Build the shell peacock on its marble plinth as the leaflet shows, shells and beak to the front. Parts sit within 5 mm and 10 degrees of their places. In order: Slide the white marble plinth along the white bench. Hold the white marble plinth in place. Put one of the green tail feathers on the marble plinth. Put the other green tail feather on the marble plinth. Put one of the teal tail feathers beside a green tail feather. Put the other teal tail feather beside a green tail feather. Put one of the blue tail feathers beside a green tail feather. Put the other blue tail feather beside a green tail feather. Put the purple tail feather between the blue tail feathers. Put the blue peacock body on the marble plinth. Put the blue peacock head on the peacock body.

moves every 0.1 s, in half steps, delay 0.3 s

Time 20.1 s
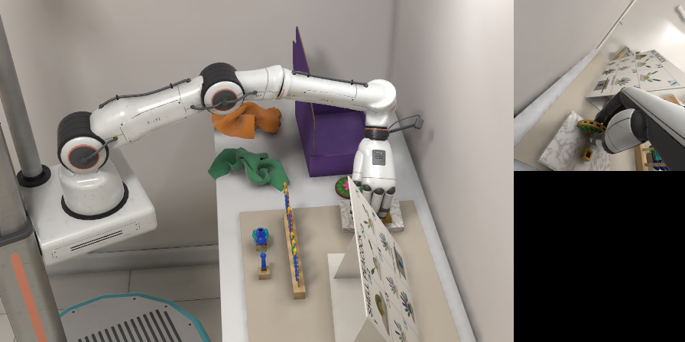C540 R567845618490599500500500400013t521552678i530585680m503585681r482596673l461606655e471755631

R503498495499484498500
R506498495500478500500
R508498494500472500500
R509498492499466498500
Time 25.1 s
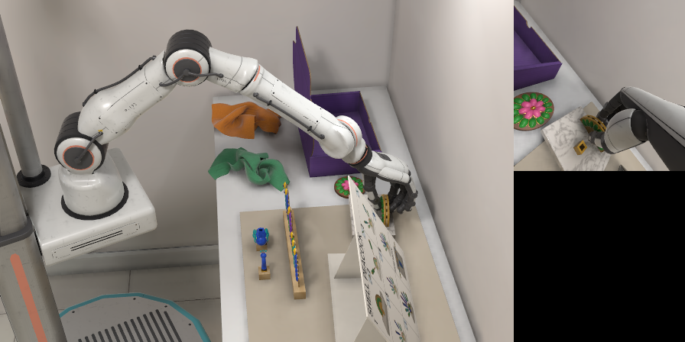C540 R574845625504599491594499535011t526554677i529590681m504582680r482596673l461606655e455723613

Rt516489497m500508499
Rt513486498i503507500m499509500
Rt500480500i500504499m499511501
Rt489472501i498499498
Rt480472501i498495498
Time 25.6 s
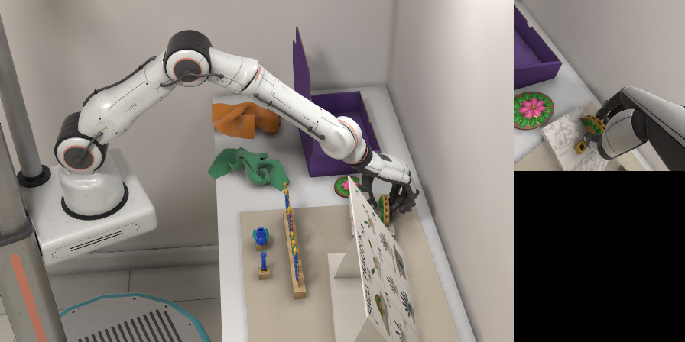C540 R574845624504599491594500535030t541544675i532598681m504591679r482603673l461606655e456723613

Rt475480501i499494498
Rt482499501
Rt495514502
Rt506513502m501501499
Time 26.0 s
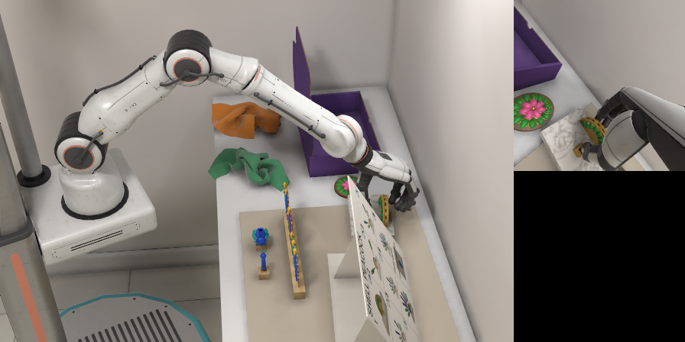C540 R574845625504599491594500535058t524519675i530595678m503600680r482603673l461606655e455723613

Rt509508502m502502499
hold
R498494501t509501500
R498478501t511501500
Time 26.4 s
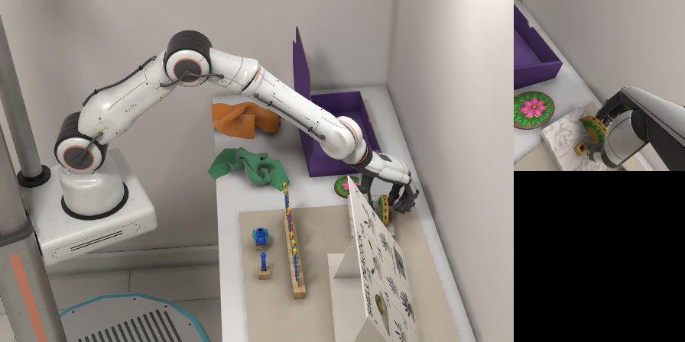C540 R573845624504599491594500535045t521531677i530594678m504601679r482603673l461606655e456723613

R497458500t511500500
R497448500t510501500
R497452500t497501500m500500499
R497470500t492501500
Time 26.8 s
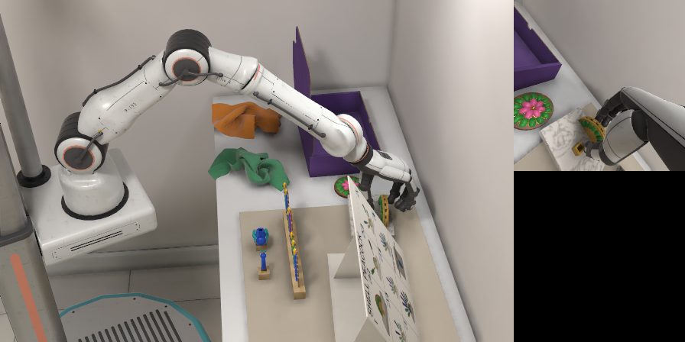C540 R574841625504599491593500536045t532532678i530594678m505602679r482603673l461606655e454721613

R500484500t491501500
hold
Rt498500500
R497498500
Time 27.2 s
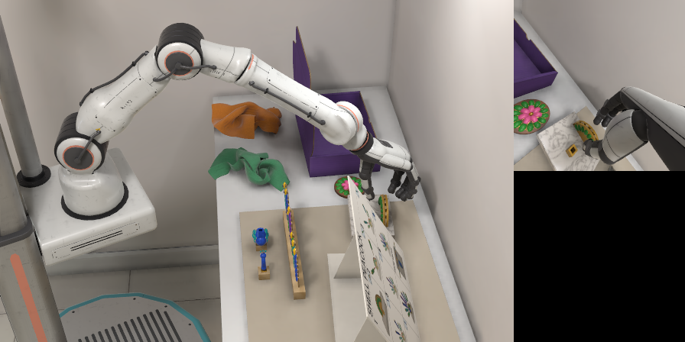C540 R574834625504599491593499536044t527533678i530594678m505602678r482603673l461606655e452718613

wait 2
R498500501499512506500
R501502502499522511500
R504504502497526513500
R504502502497526513500
